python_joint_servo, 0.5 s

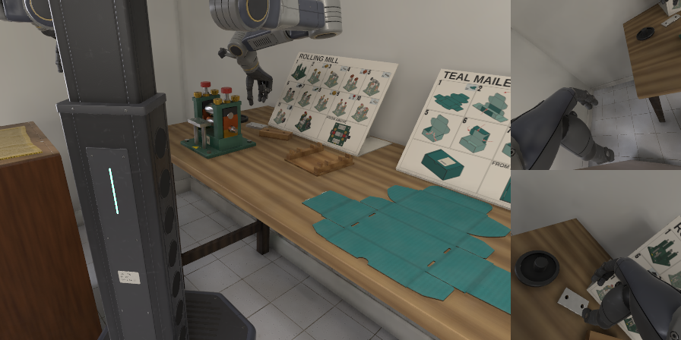R joints 37 83 -106 91 44 -75 96, 561 -197 105, 0 0 -100, 87 -49 0, 50, tips 15 15 124, 23 79 125, 6 79 125, -10 40 66, -21 39 60. L joints 106 93 -85 115 103 -57 -14, 373 376 242, 0 0 -100, -94 34 0, 84, tips 15 3 124, 24 -96 126, 7 -96 125, -10 -40 66, -22 -40 59. Torso joints 581. Base. Camera -750 -331 411, 91 10 -41, 11 -99 0
right.servo_j([0.652, 1.447, -1.841, 1.590, 0.767, -1.309, 1.670])
right.gripper.move(0.050)
right.move_thumb(0.015, 0.015, 0.124)
right.move_index(0.023, 0.079, 0.125)
right.move_middle(0.006, 0.079, 0.125)
right.move_ring(-0.010, 0.040, 0.066)
right.move_little(-0.021, 0.039, 0.060)
left.servo_j([1.858, 1.631, -1.488, 2.000, 1.804, -0.993, -0.243])
left.gripper.move(0.084)
left.move_thumb(0.015, 0.003, 0.124)
left.move_index(0.024, -0.096, 0.126)
left.move_middle(0.007, -0.096, 0.125)
left.move_ring(-0.010, -0.040, 0.066)
left.move_little(-0.022, -0.040, 0.059)
torso.move(0.581)
base.move(0.000, 0.000, 0.000)

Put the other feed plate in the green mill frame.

right.servo_j([0.646, 1.383, -1.880, 1.552, 0.702, -1.272, 1.691])
right.move_thumb(0.015, 0.014, 0.125)
right.move_index(0.023, 0.080, 0.126)
left.gripper.move(0.083)
left.move_middle(0.006, -0.096, 0.125)
left.move_little(-0.021, -0.040, 0.059)
base.move(0.000, 0.000, 0.001)
